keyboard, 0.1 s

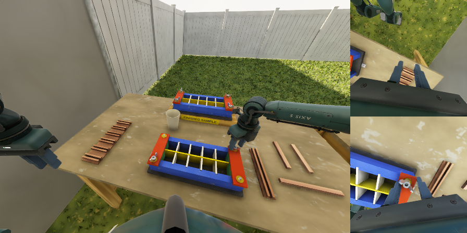R 276 430 336, 1 100 0, 95 0 32, 42. L -369 318 183, 0 100 -1, -100 0 -2, 30. Base. Head 0 38. Camera 532, 0 62 79, 100 0 0

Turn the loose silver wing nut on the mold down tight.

-
